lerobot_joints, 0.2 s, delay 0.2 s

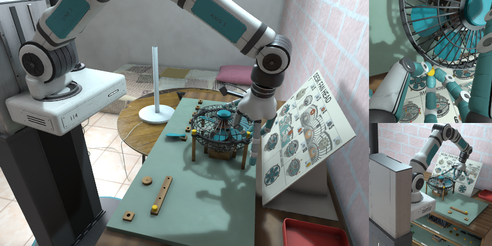R joints -8 41 81 12 65 -34, 643 137 157, -14 17 -97, 81 59 -1, 7, tips 0 -11 145, 111 -36 131, 8 10 145, -6 10 145, -111 -37 130. Torso joints 674. Base. Camera 731 -505 567, -35 78 -52, 91 41 0
{"j1.pos": -8.4, "j2.pos": 40.5, "j3.pos": 81.4, "j4.pos": 12.3, "j5.pos": 65.3, "j6.pos": -33.7, "grip.pos": 5, "thumb_x.pos": 0.0, "thumb_y.pos": -10.8, "thumb_z.pos": 144.7, "index_x.pos": 111.1, "index_y.pos": -36.1, "index_z.pos": 130.9, "middle_x.pos": 7.6, "middle_y.pos": 9.9, "middle_z.pos": 145.5, "ring_x.pos": -6.3, "ring_y.pos": 10.1, "ring_z.pos": 144.9, "little_x.pos": -111.4, "little_y.pos": -36.5, "little_z.pos": 129.6, "t1.pos": 673.9, "forward.pos": 0.0, "left.pos": 0.0, "turn_left.pos": 0.0}

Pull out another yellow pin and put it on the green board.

{"j1.pos": -6.0, "j2.pos": 32.7, "j3.pos": 89.9, "j4.pos": 11.6, "j5.pos": 65.5, "j6.pos": -37.7, "grip.pos": 11, "thumb_x.pos": 0.0, "thumb_y.pos": 18.2, "thumb_z.pos": 120.7, "index_x.pos": 112.8, "index_y.pos": -36.6, "index_z.pos": 129.1, "middle_x.pos": -10.1, "middle_y.pos": -13.7, "middle_z.pos": 123.5, "ring_x.pos": 9.9, "ring_y.pos": -12.7, "ring_z.pos": 124.0, "little_x.pos": -111.2, "little_y.pos": -36.3, "little_z.pos": 129.9, "t1.pos": 673.8, "forward.pos": 0.0, "left.pos": 0.2, "turn_left.pos": 0.0}
